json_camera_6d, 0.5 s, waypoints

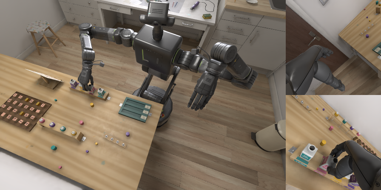R -368 -55 1002, -2 56 83, -33 78 -53, 29, tips 15 23 124, 24 67 126, 6 67 126, -10 43 56, -22 42 51. L 246 8 678, -3 55 84, 50 -72 49, 96, tips 15 12 123, 21 -106 124, 4 -106 125, -13 -107 122, -28 -104 102. Base. Camera 901, 2 -55 -84
{"right": {"position": [-0.368, -0.055, 1.002], "rotation": [0.942, 0.289, -0.169, -0.334, 0.778, -0.532], "gripper": 0.029, "thumb": [0.015, 0.023, 0.124], "index": [0.024, 0.067, 0.126], "middle": [0.006, 0.067, 0.126], "ring": [-0.010, 0.043, 0.056], "little": [-0.022, 0.042, 0.051]}, "left": {"position": [0.246, 0.008, 0.678], "rotation": [-0.866, -0.430, 0.254, 0.499, -0.718, 0.486], "gripper": 0.096, "thumb": [0.015, 0.012, 0.123], "index": [0.021, -0.106, 0.124], "middle": [0.004, -0.106, 0.125], "ring": [-0.013, -0.107, 0.122], "little": [-0.028, -0.104, 0.102]}, "base": [0.000, 0.000, 0.000]}

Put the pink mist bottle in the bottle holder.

{"right": {"position": [-0.368, -0.051, 1.007], "rotation": [0.942, 0.294, -0.162, -0.335, 0.785, -0.522], "gripper": 0.015, "thumb": [0.015, 0.022, 0.124], "index": [0.024, 0.066, 0.126], "middle": [0.006, 0.066, 0.126], "ring": [-0.010, 0.042, 0.056], "little": [-0.021, 0.042, 0.051]}, "left": {"position": [0.246, 0.008, 0.678], "rotation": [-0.866, -0.431, 0.253, 0.499, -0.720, 0.483], "gripper": 0.096, "thumb": [0.015, 0.012, 0.123], "index": [0.021, -0.106, 0.124], "middle": [0.004, -0.106, 0.125], "ring": [-0.013, -0.107, 0.122], "little": [-0.028, -0.104, 0.102]}, "base": [0.000, 0.000, 0.000]}
